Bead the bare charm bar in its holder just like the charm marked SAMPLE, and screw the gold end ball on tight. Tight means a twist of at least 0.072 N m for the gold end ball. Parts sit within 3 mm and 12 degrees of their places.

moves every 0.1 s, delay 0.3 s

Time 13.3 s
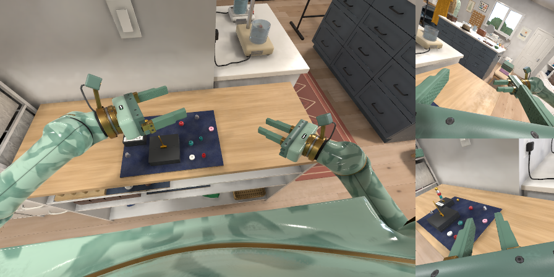C558 R540611329428527563566500575033e601599225 L482578325588506547547475415110e384588247

R460524528496491493500
R461524528496491494500
R460524528497491494500e469502548
R460524528497491494500e465498547
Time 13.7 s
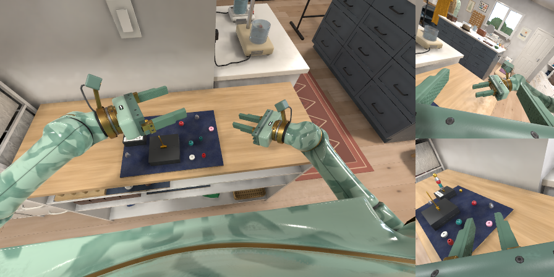C558 R523622341422537551555498584033e595604247 L482578325588506547547475415110e384588247

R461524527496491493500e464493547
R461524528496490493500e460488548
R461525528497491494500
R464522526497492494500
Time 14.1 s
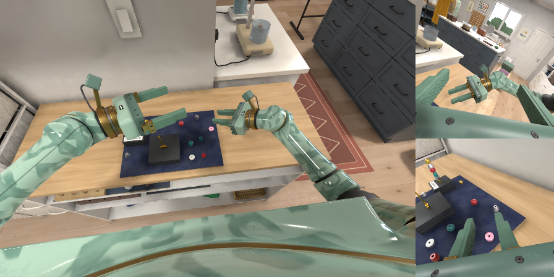C558 R507632354420545539543498590033e583605268 L482578325588506547547475415110e384588247

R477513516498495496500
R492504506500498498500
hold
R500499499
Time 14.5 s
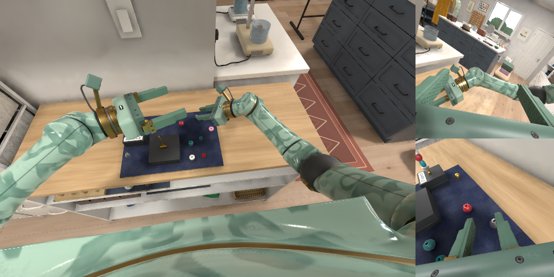C558 R491643366419554525530500595033e565598288 L482578325588506547547475415110e384588247

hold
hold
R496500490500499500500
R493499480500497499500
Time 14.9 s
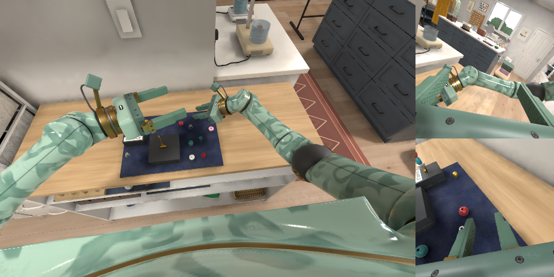C558 R489644367420555523528500596033e562596291 L482578325588506547547475415110e384588247

R491499477499496499500
R491499479499496500500
R495500487
R499500495500499500500
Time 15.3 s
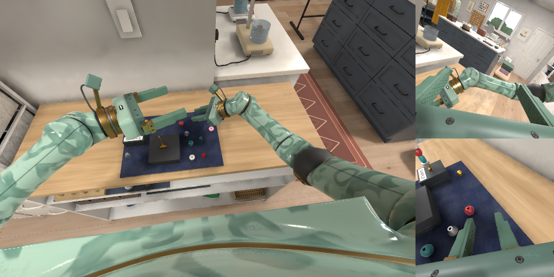C558 R487644363420555522526500596033e563598288 L482578325588506547547475415110e384588247

hold
hold
R495500489500490499500
R490500478500480499500
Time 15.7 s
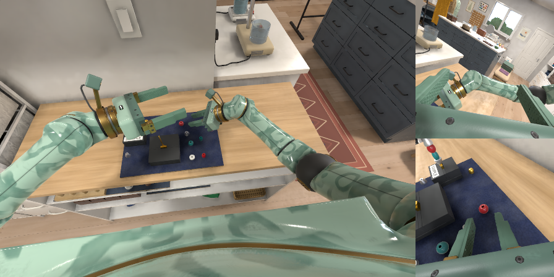C558 R485644357419556519523501597033e565599286 L482578325588506547547475415110e384588247

R488500474500476499500
R489500475500477499500
R494500485500485499500
R498499494
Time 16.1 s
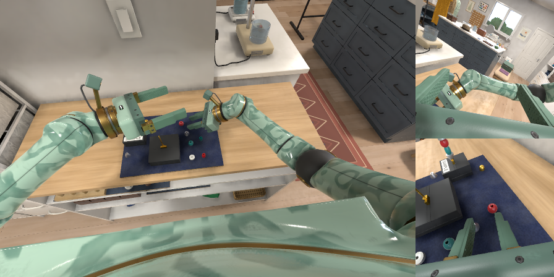C558 R483644353418556507509500600033e564598289 L482578325588506547547475415110e384588247

hold
hold
R501503502
R501507503
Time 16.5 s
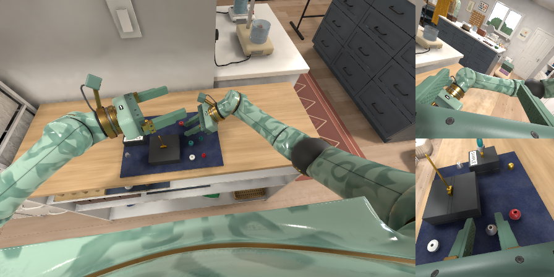C558 R479644346419557489486500599033e562594294 L482578325588506547547475415110e384588247

R500509503
R498510502
R497511501
R497511500
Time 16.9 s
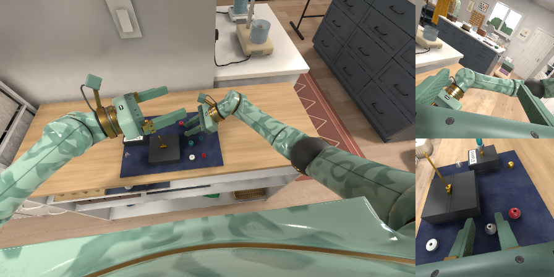C558 R480645347419557489487500599033e560594294 L482578325588506547547475415110e384588247

R497508499
R499504500
R500502500
hold
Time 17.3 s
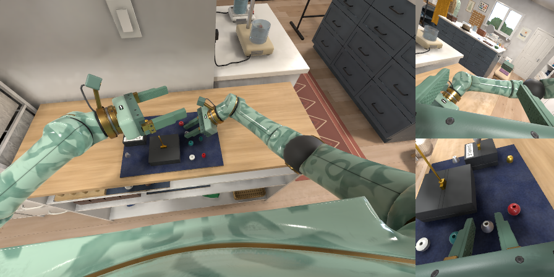C558 R479650347418557489486500599033e556593295 L482578325588506547547475415110e384588247

hold
hold
R500499499500500500484 L500500500500500500460
L500500500500500500460
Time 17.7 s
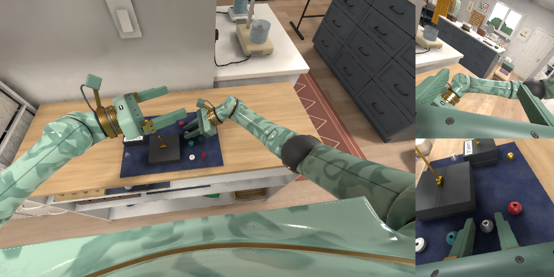C558 R478651347418557489487500599033e555593295 L482578325588506547547475415110e384588247

R500500500 L500499499500500500460
L500499499500500500468
hold
hold
R500495500 L497505498504499498500
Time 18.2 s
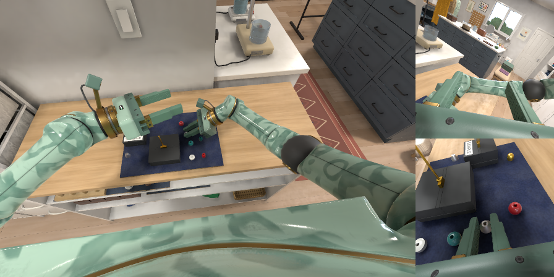C558 R478651347418557489487500599019e555593295 L482578325588506547547475415068e384588247

R500485499 L490514496511498496500
R500476497497504503500 L484522494518496494500
R502470495492512508500e521515482 L480526493523495492500
R503465493483520512500e521521473 L487523496523494492500
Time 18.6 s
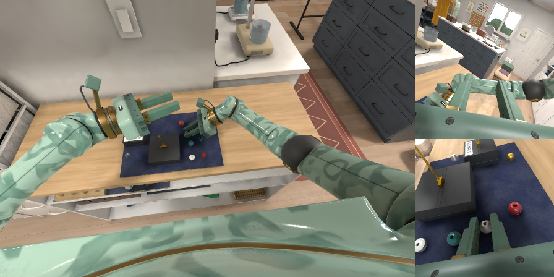C558 R478650347418557489487501599019e556593295 L481578325588504547547476415038e385589245

R504462491470526515500e518523466 L505511506516495494500
R505461490460529518500 L515502511509498497500
R506460491456529521500 L511499508
R505460490456526524500
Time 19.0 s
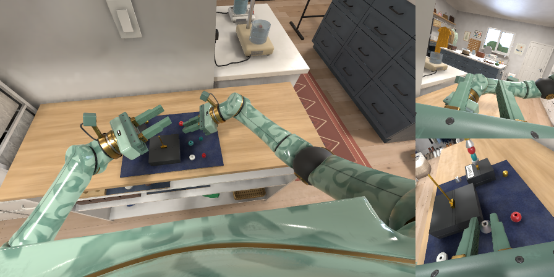C558 R479638346412548496503513599019e564598288 L474588323584480551551496414038e404605227

R505459489455522526500
R507459489454518528500e483515456
R508459490453515531500
R508460490454511532500
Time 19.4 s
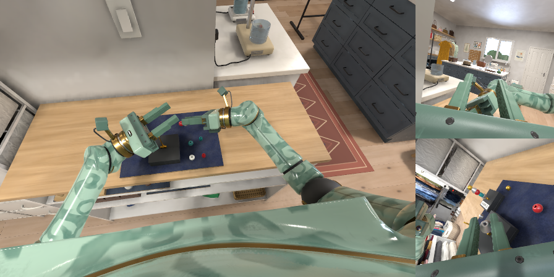C558 R481622341404523513526571566019e567607271 L478589326582473550553502415038e412609229

R508460490455507534500
R508462491460504534500
R507468492468502530500e487501474
R505477494478501522500e500501484
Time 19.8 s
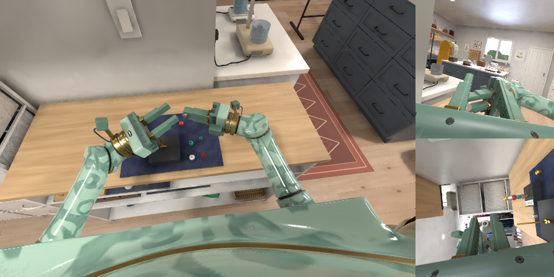C558 R484604337404495529496600502019e559613253 L478589326582473550553502415038e412609229

R503488497489500511500
hold
hold
R500500499501500500500
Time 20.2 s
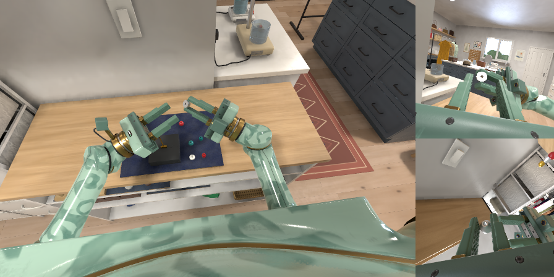C558 R487591334413473541455579458019e553613242 L478589326582473550553502415038e412609229

hold
hold
L505494505
L511490510
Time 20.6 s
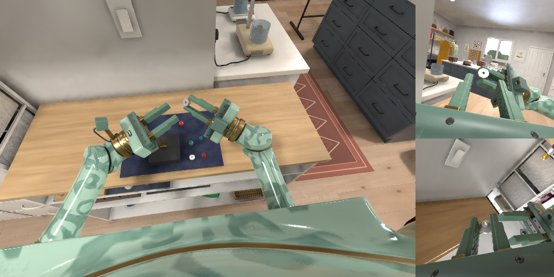C558 R487590333414472542453577456019e553613242 L478589326582473550553502415038e412609229

L516491512
L517495511
L514498508
L510498505
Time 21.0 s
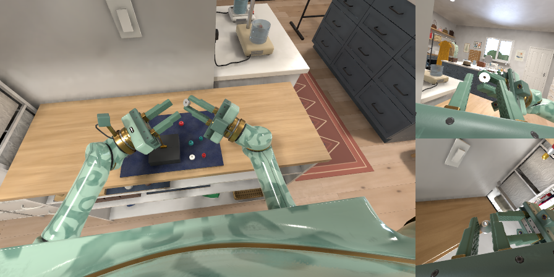C558 R487590333414471542453577456019e553613242 L480586328582473550553502415038e412609232

L505499503
hold
hold
hold
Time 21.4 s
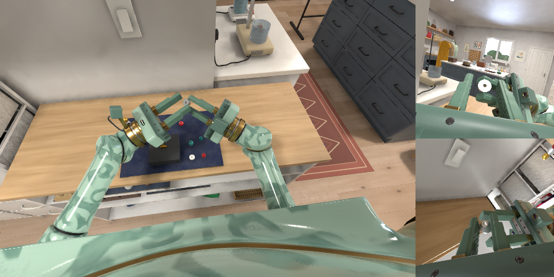C558 R487590333414471542453577456019e553613241 L486585332582473550553501415038e415609237

L500500499500499500479
hold
hold
L500499500
hold
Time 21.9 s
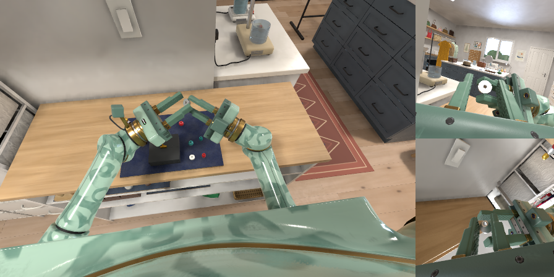C558 R487590333414471542453577456019e553613241 L487585332582473551553501415038e416609237

hold
hold
hold
L500499500500500500497
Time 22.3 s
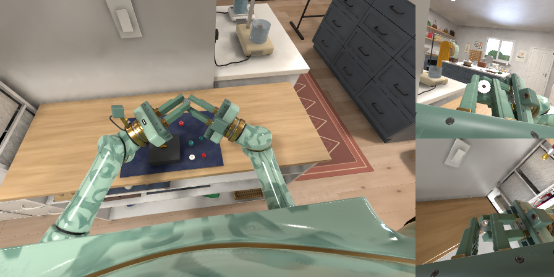C558 R487590333414472542453577456019e553613242 L487585332582473551553501415020e416609237

hold
hold
R500500500500500500516
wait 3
R505502498 L494499496500501501500
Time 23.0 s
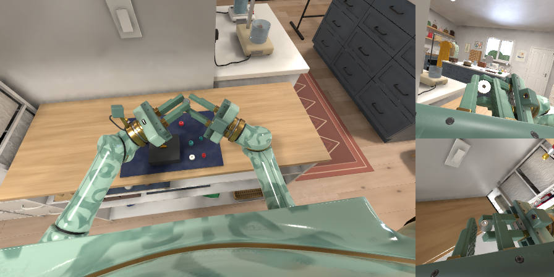C558 R487590333414471542453577456035e553613242 L487585332582473551553501415020e415609237

R515506495 L484496491499501502500
R521510493505501496500 L478502490496503509500
R523513492515503489500 L477517495492507518500e448473510
R519514495526503480500 L477529500489510524500e446465520
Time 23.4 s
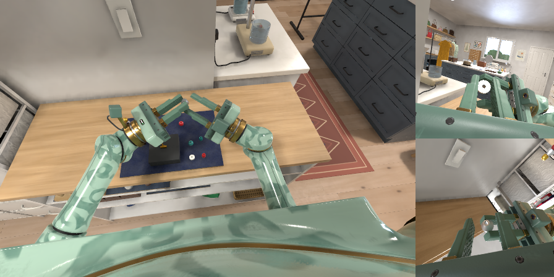C558 R489591333414471542453577456035e553613241 L485585331582474550553502415020e414609236

R509514498534502472500 L476533502487510526500e452461525
R502514501540499467500 L476534502487510527500e461461526
R497513501541495466500 L475534501488510527500e472465527
R495513502542491467500 L475532500488509527500e481470526
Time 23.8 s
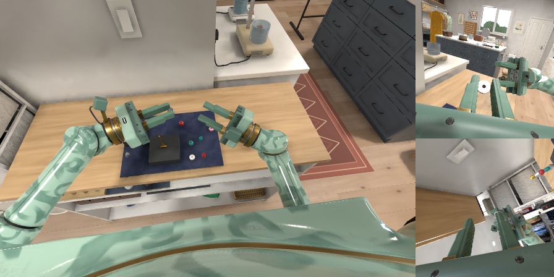C558 R497596330410480538471594481035e563613239 L475593329590505542542504409020e395599240

R495513502542487468500 L476529500489508525500
R496514502542484470500 L482521500492506518500
R497514502542480472500 L491510500496503509500
R497513501541476474500
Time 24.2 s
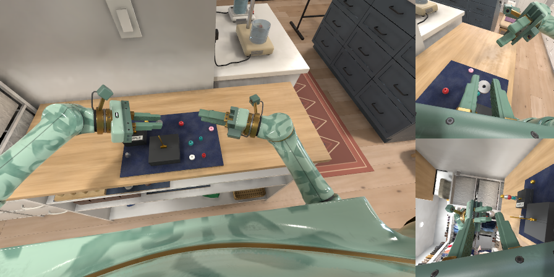C558 R496602331403508525518589541035e577611251 L465607330585546526528502404020e382584251

R498512501540473476500
R498512502535473479500e506475541
R499511502528474482500e500477536
R500508501518481487500
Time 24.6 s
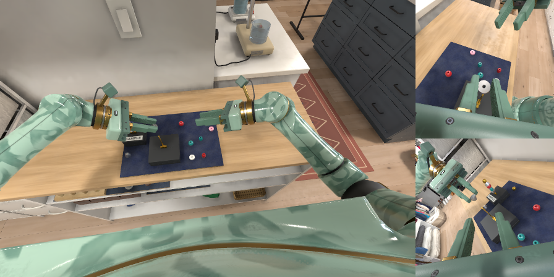C558 R494608332408538508523537590035e589602270 L461612330579558520524500403020e381580256

R500503500507491494500
hold
R500499499500500500500
hold
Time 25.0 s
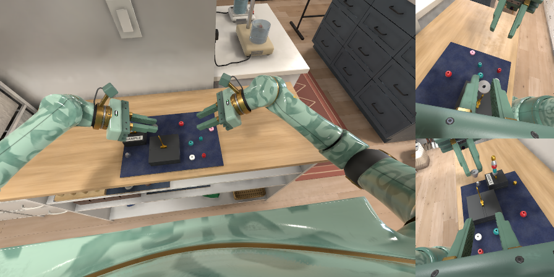C558 R494613333418557496495500600035e590592285 L461612330579557520524500403020e381580256

L501500501
L504500504
L504499504
hold
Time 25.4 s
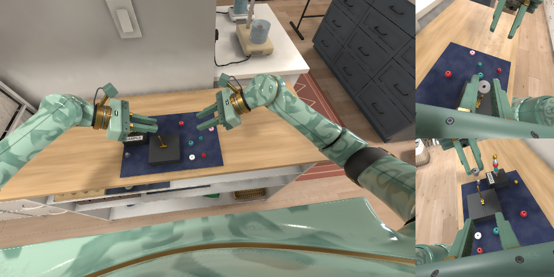C558 R494613333418558496495500600035e590592286 L461612330580557520524500403020e381580256

hold
hold
L500500500
L501501499
L500505496
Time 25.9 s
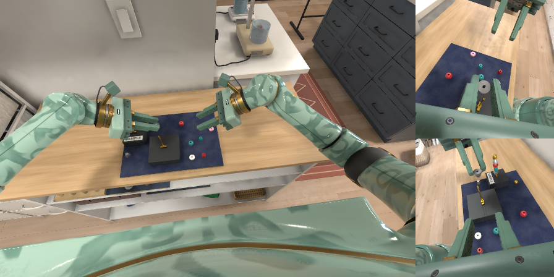C558 R494613333418558496495500600035e590592286 L462612331580557520524500403020e382580258

L498510493
L498514493
L499515496
L500513498
L500510499
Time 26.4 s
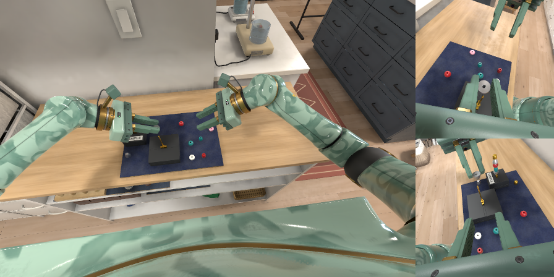C558 R494613333418557496495500600035e590592286 L462614330580557519524500403020e382581256

L500512499
L500517499
L500523500
L500527500
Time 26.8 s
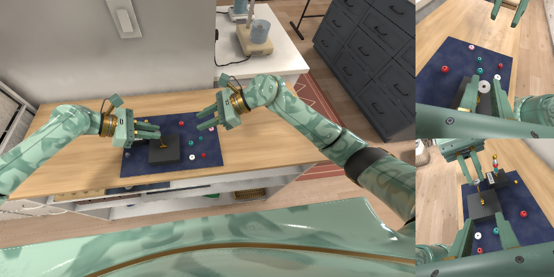C558 R494613333418557496495500600035e590592286 L462620329580557520524500403020e383583254

L500527499
L500524499
L500516499
L500508500
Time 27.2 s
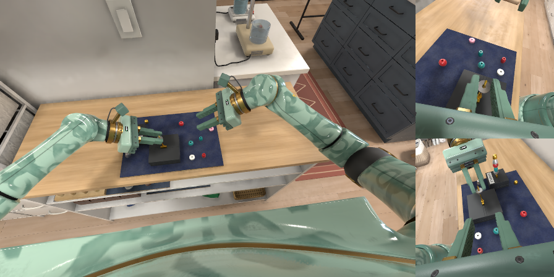C558 R494613333418558496495500600035e590592286 L462629329580557519524500403020e386587254

hold
hold
hold
hold
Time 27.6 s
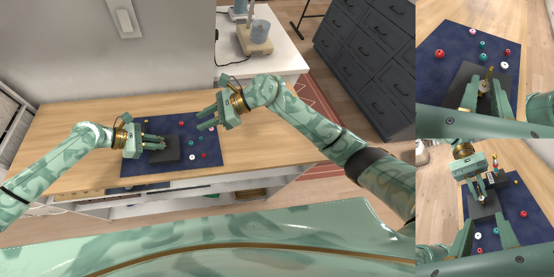C558 R494613333418558496495500600035e590592286 L462637329580557520524500403019e389590253

L500499500500500500515
hold
hold
hold
hold
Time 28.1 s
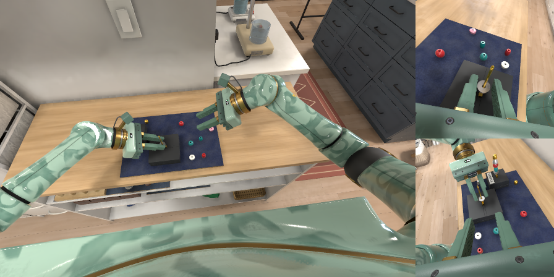C558 R494613333418557496495500600035e590592286 L462637329580557520524500403034e389590253

hold
R500518505500502500493 L490492497
R500537509500504500500 L479484494
R500547511500506499500 L471480494500497500500
R501550512500507499500 L466478495500493500500
R501548511500506499500 L462477497500489500500
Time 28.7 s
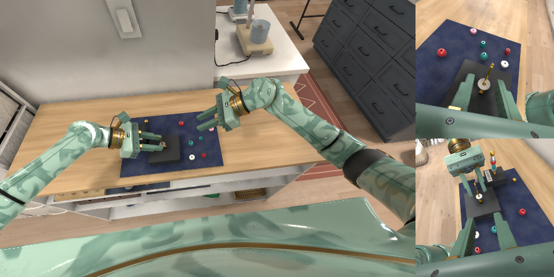C558 R494618334418557497497500600028e589593285 L459635328580557520524500403034e387589253

R501542510501505499500 L460476498500486499500
R501526505501504499500 L459476498500485499500
R501509502 L460477498500485500500
Re498502498 L463479499500486500500
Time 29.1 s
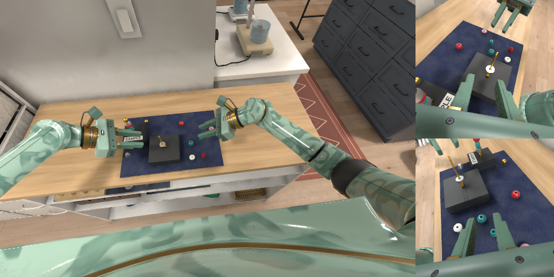C558 R494639339419558504505501600028e584598281 L443625327576558530536500407034e378581245

R500499500500500500500 L469482499500488500500
L481489500501493500500
hold
L500500500500500500500
